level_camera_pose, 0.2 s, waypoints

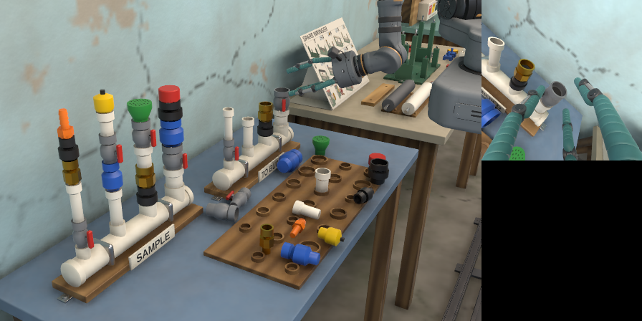R 168 517 1631, -87 37 32, -29 -92 28, 73. Base. Camera 1504, 0 43 90, 100 0 0
R542629658413537532471408528073 B500500500

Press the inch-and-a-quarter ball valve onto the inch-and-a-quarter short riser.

R541628658420551532460415535076
